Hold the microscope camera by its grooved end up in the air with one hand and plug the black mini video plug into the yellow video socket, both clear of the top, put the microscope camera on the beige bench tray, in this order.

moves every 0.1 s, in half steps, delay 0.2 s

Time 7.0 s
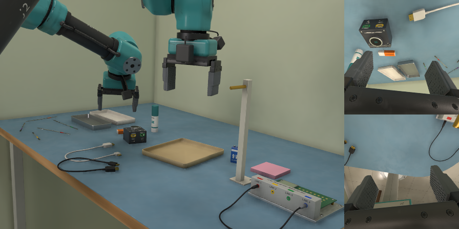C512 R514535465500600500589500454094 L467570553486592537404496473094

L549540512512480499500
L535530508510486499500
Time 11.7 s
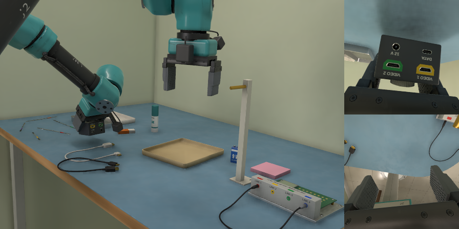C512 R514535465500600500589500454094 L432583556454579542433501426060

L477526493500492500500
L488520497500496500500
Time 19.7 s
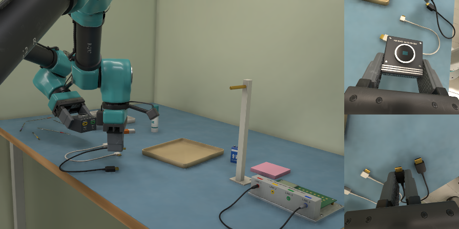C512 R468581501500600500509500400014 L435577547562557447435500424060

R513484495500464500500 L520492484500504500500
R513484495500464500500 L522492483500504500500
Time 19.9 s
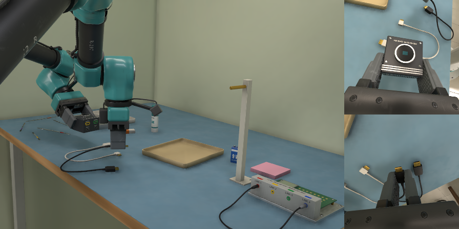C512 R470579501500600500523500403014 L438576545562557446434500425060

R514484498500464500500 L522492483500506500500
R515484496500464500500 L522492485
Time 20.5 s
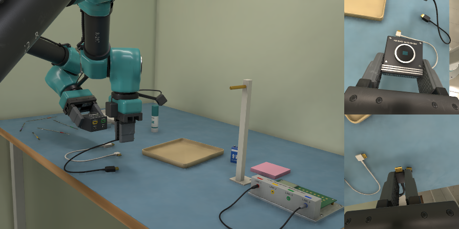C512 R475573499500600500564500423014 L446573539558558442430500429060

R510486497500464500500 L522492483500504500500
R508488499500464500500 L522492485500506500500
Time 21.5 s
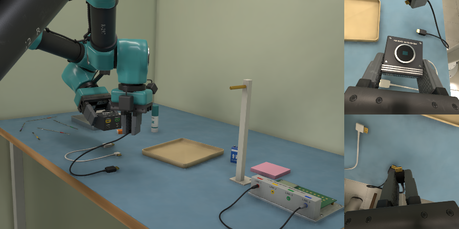C512 R478569498500600500598500479014 L457570530553557437424500435060

R502494500500464500500 L520492484500504500500
R502494498500464500500 L522492483498506500500
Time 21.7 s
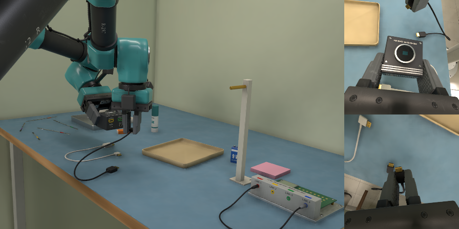C512 R479568498500600500600500496014 L460569528552557436422500437060

R504496498500464500500 L522492483498506500500
R504496498500464500500 L522492483500504500500
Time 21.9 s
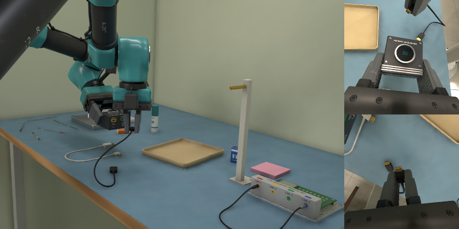C512 R479567498500600500600500507014 L462568526551557436421500438060

R504494500500464500500 L520494482500504498500
R504494500500464500500 L520496480
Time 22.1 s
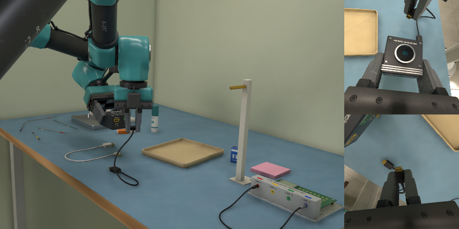C512 R479567498500600500598500521014 L465567524549557434420500440060

R502496498500464500500 L521496476500502500500
R502496498500468500500 L519496476
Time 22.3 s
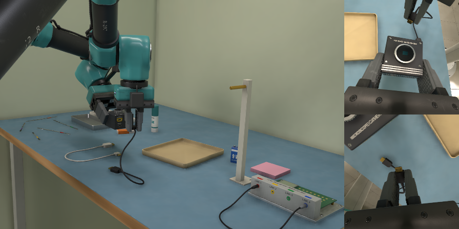C512 R480566498500600500594500534014 L467567522549557434419500441060

R502494498500472500500 L515500480
R502496500500480500500 L510500485
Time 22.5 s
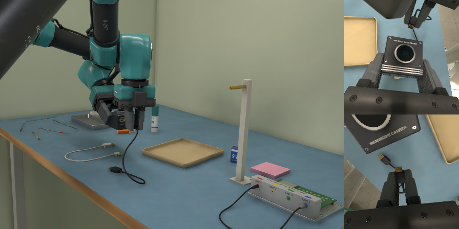C512 R480566497500600500588500547014 L469566519548557433419500441060

R502498500500488500500 L507498491
R500500500500494500500
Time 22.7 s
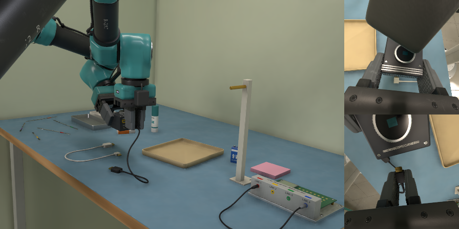C512 R480565497500600500583500555014 L471567517548557434419500441060

R500500500500498500500
hold
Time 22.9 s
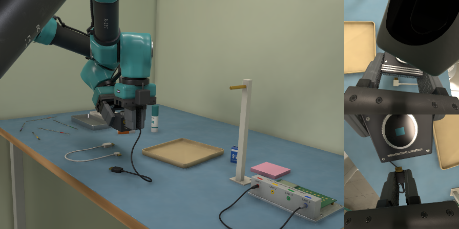C512 R480565497500600500581500558014 L471566517548557434419500441060

L500500500
hold
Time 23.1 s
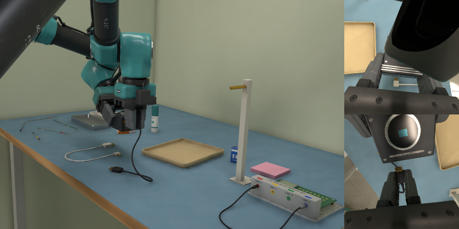C512 R480565497500600500581500559014 L471566517548557434419500441060

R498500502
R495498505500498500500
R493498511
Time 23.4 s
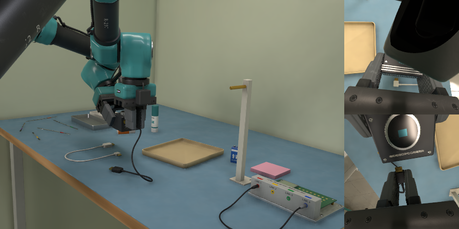C512 R480565498500600500581500559014 L471566517548557434419500441060

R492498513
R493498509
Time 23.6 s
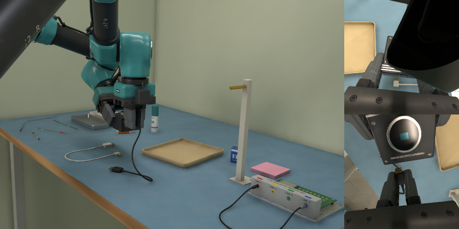C512 R479565499500600500580500559014 L471566517548557434419500441060

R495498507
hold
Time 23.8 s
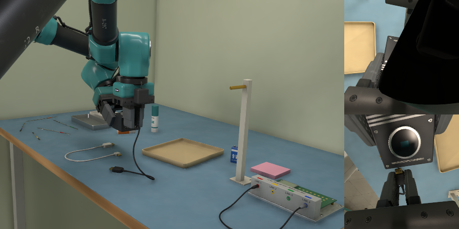C512 R479565500500600500580500559014 L471566517548557434419500441060

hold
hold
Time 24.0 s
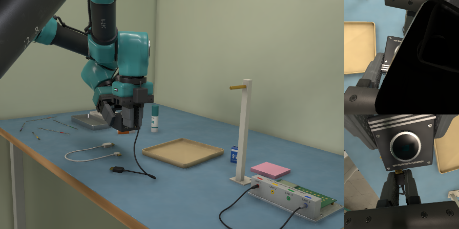C512 R478564500500600500580500559014 L471566517548557434419500441060

hold
R498500502
R498500504500498498500
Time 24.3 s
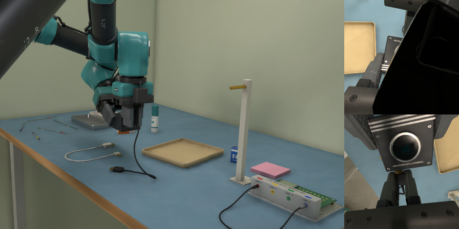C512 R478564500500600500580500559014 L471566517548557434419500441060

R498500504
R498500504
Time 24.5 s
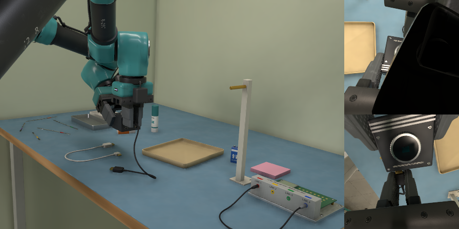C512 R478564501501600500580499560014 L471566517548557434419500441060

R498500504
R498500504502500500500
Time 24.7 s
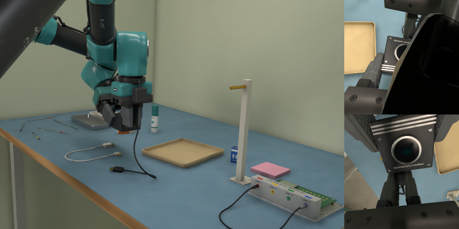C512 R478564501501600500580499560014 L471566517548557434419500441060

R497500506
R495500505502500502500
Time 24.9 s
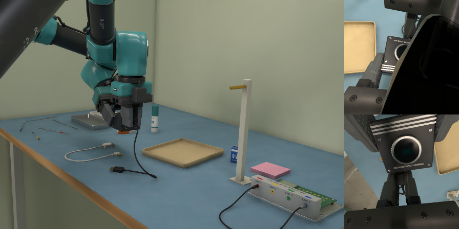C512 R478564501501600500580499560014 L471566517548557434419500441060

R493500509
R493500509
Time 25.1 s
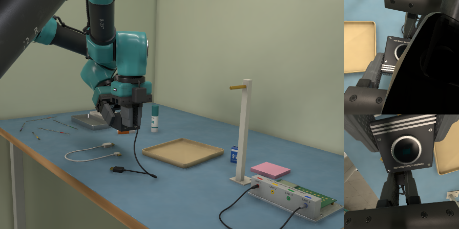C512 R477564502500600501580499560014 L471566517548557434419500441060

hold
hold
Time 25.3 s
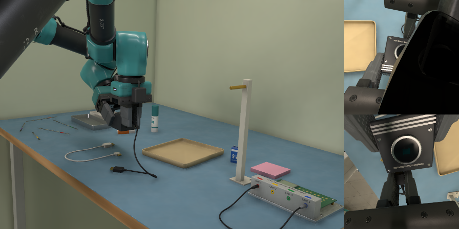C512 R477564502500600501580499560014 L470566518548557434419500441060

hold
R500500500
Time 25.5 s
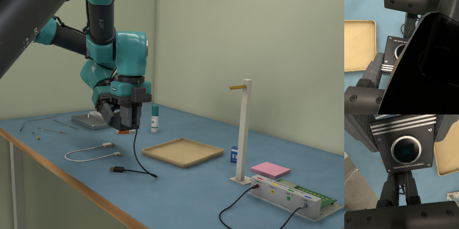C512 R477564502500600501580499560014 L470566518548557434419500441060

R505500495500500500500
R505500493
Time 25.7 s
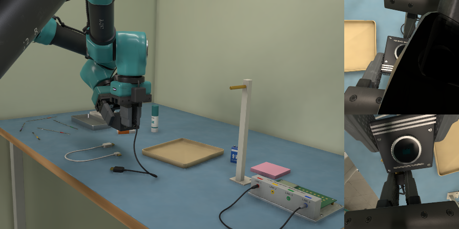C512 R477564502500600501580499560014 L471566518548557434419500441060

R505500493
R505500495
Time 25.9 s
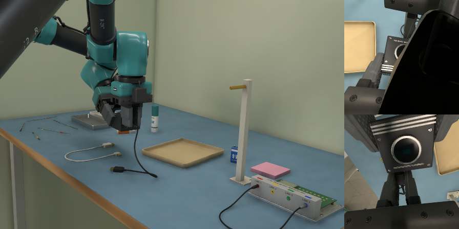C512 R478564501500600501580499560014 L471566517548557434419500441060

hold
hold
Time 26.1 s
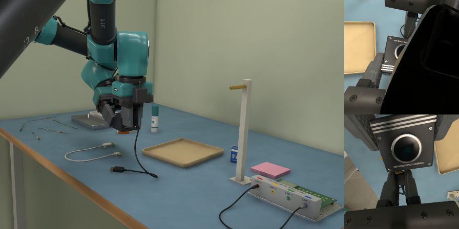C512 R478564500500600501580499560014 L471566517548557434419500441060

R498500502
R498500504
R498500504
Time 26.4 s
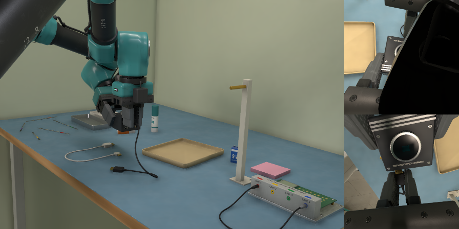C512 R478564500500600501580499560014 L471566517548557434419500441060

R498500502
R498500504
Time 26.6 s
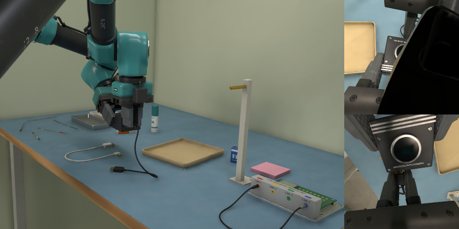C512 R478564501500600501580499560014 L471566517548557434419500441060

R498500504
R495500505
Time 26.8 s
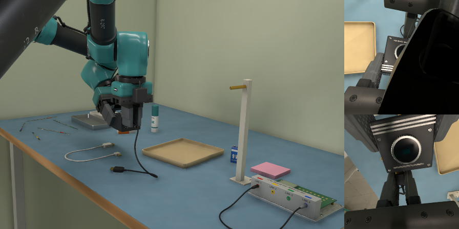C512 R478564501500600500580500560014 L471566517548557434419500441060

R495500505
R493502507502500500500
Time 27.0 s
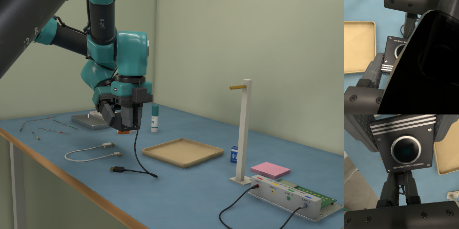C512 R478564501500600500580500560014 L471566517548557434419500441060

R493502509
hold
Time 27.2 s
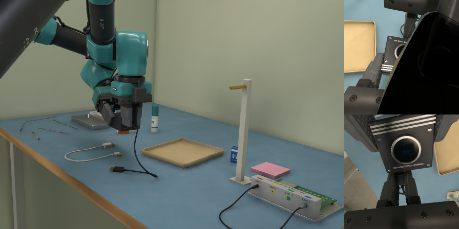C512 R477564502500600501580499560014 L471566517548557434419500441060

hold
hold
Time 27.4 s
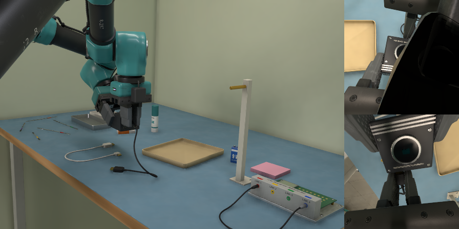C512 R477564502501600501580499560014 L470566518548558434419500441060

R500500500
R505500495500500500500
R505500493
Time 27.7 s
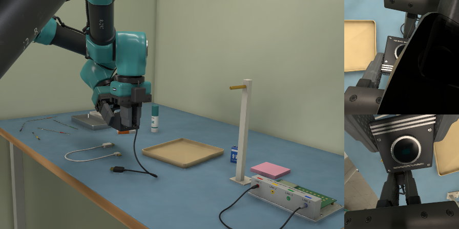C512 R477564502501600501580499560014 L470566518548558434419500441060

R505500493
R505500495
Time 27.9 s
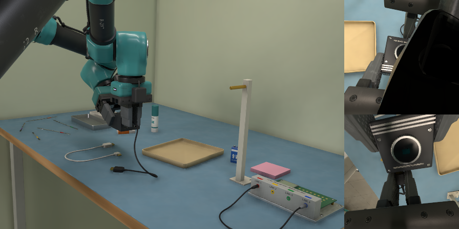C512 R478564501501600501580499560014 L471566517548557434419500441060

hold
hold
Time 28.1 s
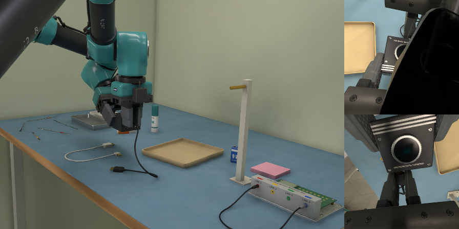C512 R478564500501600501580499560014 L471566517548557434419500441060

R498500502
R498500504
R498500504
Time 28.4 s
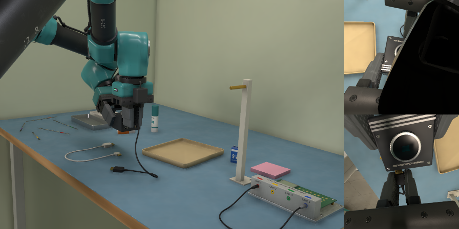C512 R478564500501600501580499560014 L471566517548557434419500441060

R498500502
R498500504
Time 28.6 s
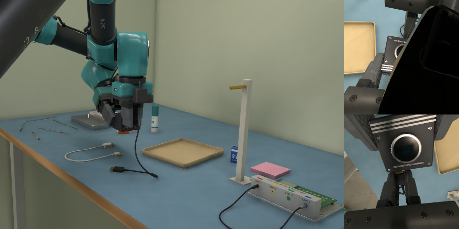C512 R478565501501600501580499560014 L471566517548557434419500441060

R498500504
R495500505
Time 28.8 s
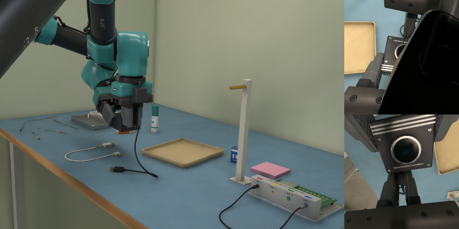C512 R478564501501600500580499560014 L471566517548557434419500441060

R495500505
R493500507
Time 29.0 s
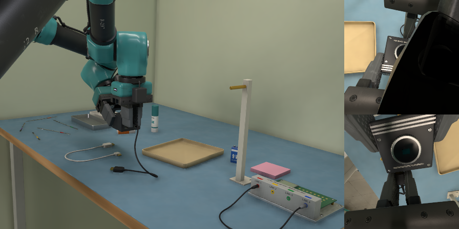C512 R478564501501600500580499560014 L471566517548557434419500441060

R493502509502500502500
hold
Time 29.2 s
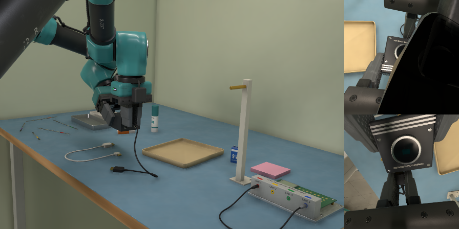C512 R477564502501600500580499560014 L471566517548557434419500441060

R495500505502500500500
R495500505
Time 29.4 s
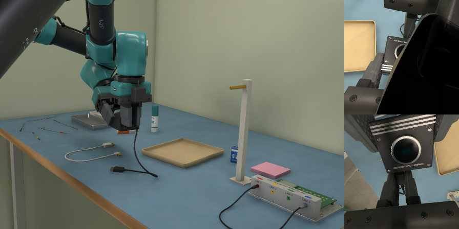C512 R477565502500600500580500560014 L470566518548558434419500441060

hold
hold
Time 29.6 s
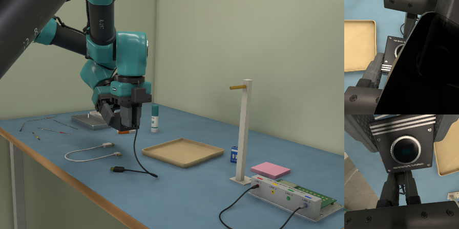C512 R477564502500600501580499560014 L470566518548558434419500441060

R500500500
R505500495500500500500
R505500491
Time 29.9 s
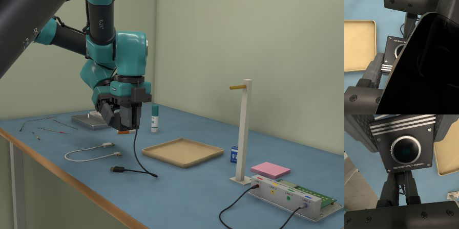C512 R477564502500600501580499560014 L470566518548558434419500441060

R505500493
R505500495
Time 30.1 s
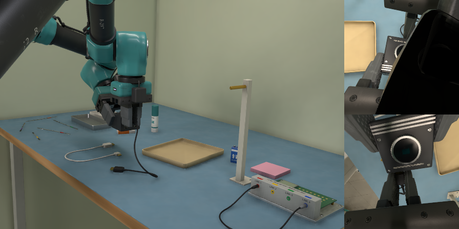C512 R478564501500600500580499560014 L471566517548557434419500441060

hold
hold
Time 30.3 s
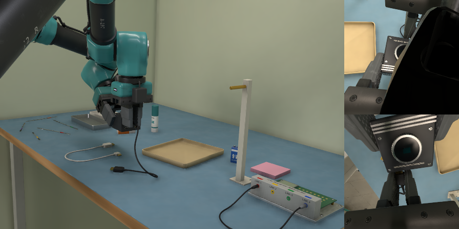C512 R478565500500600501580499560014 L471566517548557434419500441060

hold
R500504500
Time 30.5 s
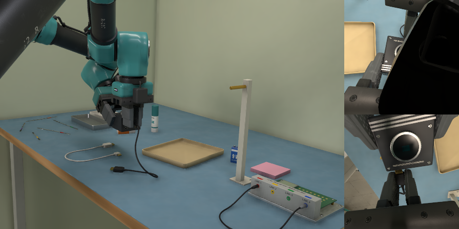C512 R478564500500600501580499560014 L471566517548557434419500441060

R500508500
hold
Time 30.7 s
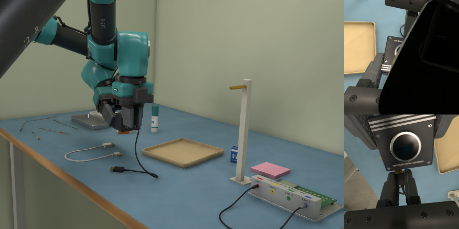C512 R478565500500600500580499560014 L471566517548557434419500441060

hold
hold
